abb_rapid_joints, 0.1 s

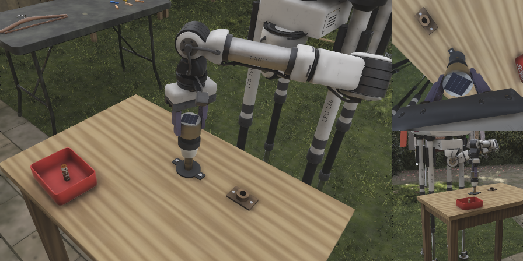R joints -63 108 73 120 66 94 -132, 628 -12 146, 0 -1 -100, 95 -33 1, 57. Torso joints 572. Base. Camera 1115 430 637, -60 -52 -61, -67 74 4
MoveAbsJ [-62.9,108.5,73.2,119.9,65.7,94.1,-131.7], vmax, fine, tool0;
g_MoveTo 56.8;
Set_torso [571.7];
Set_base [0.0,0.0,0.0];

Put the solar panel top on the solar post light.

MoveAbsJ [-62.9,108.3,73.6,120.1,66.0,93.9,-131.8], vmax, fine, tool0;
g_MoveTo 46.8;
Set_base [0.0,0.1,0.0];
